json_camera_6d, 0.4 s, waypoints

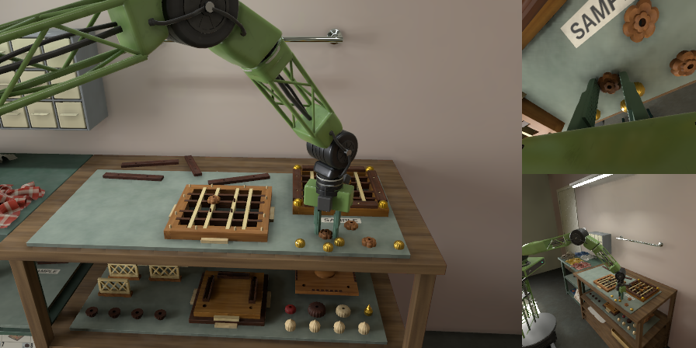R 165 153 1111, 1 90 43, 92 15 -35, 35. Base. Camera 625, -1 -91 -42
{"arm": {"position": [0.165, 0.153, 1.111], "rotation": [0.382, -0.397, 0.834, 0.924, 0.155, -0.349], "gripper": 0.035}, "base": [0.000, 0.000, 0.000]}

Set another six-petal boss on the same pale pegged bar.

{"arm": {"position": [0.165, 0.153, 1.111], "rotation": [0.382, -0.398, 0.834, 0.924, 0.155, -0.349], "gripper": 0.025}, "base": [0.000, 0.000, 0.000]}
